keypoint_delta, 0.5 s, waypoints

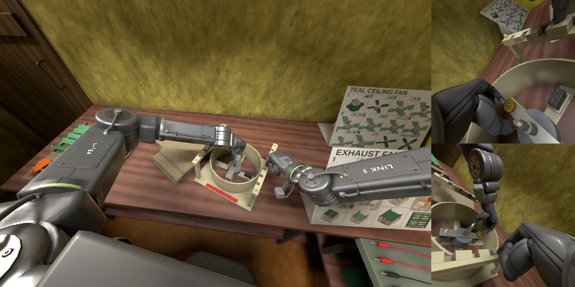R 192 468 303, -10 94 34, -24 -35 91, 0, tips 18 37 68, 14 43 105, 5 37 63, -9 34 55, -19 32 50. L 100 543 411, 2 100 2, -72 3 -69, 22, tips 13 -14 105, 13 -61 105, 5 -36 62, -8 -34 55, -18 -33 50. Base. Head 14 49. Camera 1414, 0 75 66, 100 0 0

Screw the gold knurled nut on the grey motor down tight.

R500508504501501497501502497t500500501i498508501m500500500r500500501l500500501 L511512503511501505493500508t500499500i500498500m500500500r500501500l500500499 B500500500
